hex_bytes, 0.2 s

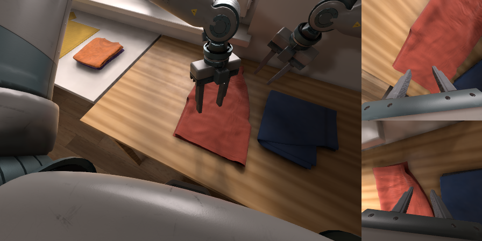R 329 423 456, -9 97 21, 70 22 -68, 54. L 98 421 310, 4 99 -14, 93 1 37, 67. Base. Camera 537, 0 86 51, 100 0 0

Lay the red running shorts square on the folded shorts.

7A084E7E77D67F99A18B692B7E28027B580465D72E800800800
